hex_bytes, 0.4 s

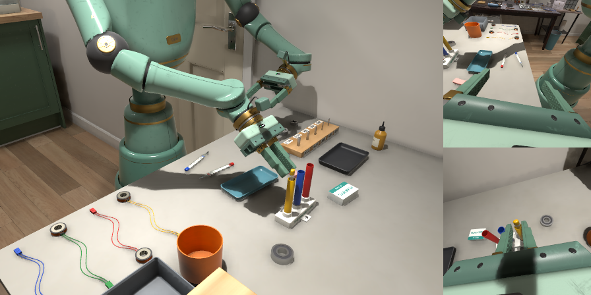R 147 429 655, 60 57 -56, -68 0 -73, 19. L 123 428 1053, -69 42 -59, -60 13 79, 110. Camera 571, 0 50 87, 100 -1 0

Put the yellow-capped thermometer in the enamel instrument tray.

81C7FD84B7FA7FF7FCD298008017FF801800800000
